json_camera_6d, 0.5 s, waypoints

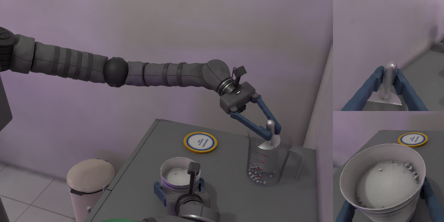R 36 209 904, -11 -8 99, 99 -7 10, 108. L 279 54 869, 54 66 -53, -83 51 -22, 14. Camera 1570, 0 -85 -53
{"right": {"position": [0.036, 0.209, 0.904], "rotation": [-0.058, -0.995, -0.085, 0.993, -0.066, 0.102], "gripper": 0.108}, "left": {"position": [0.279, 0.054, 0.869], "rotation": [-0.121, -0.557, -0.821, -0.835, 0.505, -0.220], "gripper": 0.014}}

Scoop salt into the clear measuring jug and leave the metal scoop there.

{"right": {"position": [0.036, 0.208, 0.904], "rotation": [-0.057, -0.995, -0.084, 0.993, -0.066, 0.102], "gripper": 0.103}, "left": {"position": [0.286, 0.075, 0.870], "rotation": [-0.042, -0.451, -0.891, -0.863, 0.466, -0.196], "gripper": 0.000}}
